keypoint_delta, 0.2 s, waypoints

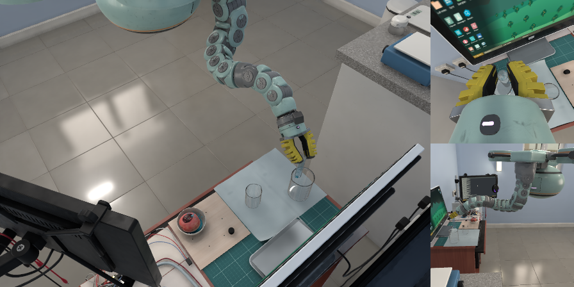R 215 739 548, 34 56 -75, -92 2 -39, 16. Camera 1711, -3 77 63, 100 4 0

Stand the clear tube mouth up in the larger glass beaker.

R515500505501501502511500503
